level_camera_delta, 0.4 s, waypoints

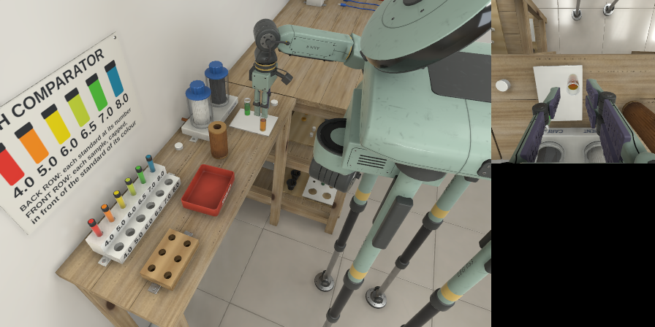R 53 662 872, 0 100 -1, -40 -1 -92, 38. Base. Camera 767, -1 73 68, 100 1 0

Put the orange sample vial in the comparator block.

R499528501500500500500 B500500500
